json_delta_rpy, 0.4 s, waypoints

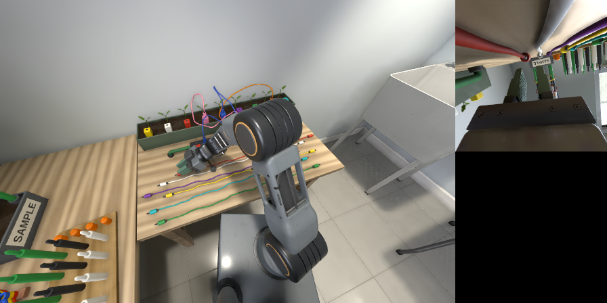R 340 367 45, -33 81 -49, -94 -34 6, 22. Base. Head 1 53. Camera 14 168 603, 60 1 -80, 2 -100 0

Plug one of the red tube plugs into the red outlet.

{"arm": {"position": {"x": -1.0, "y": 5.2, "z": -21.7}, "rotation": {"roll": -1.1, "pitch": 2.5, "yaw": -0.5}}}
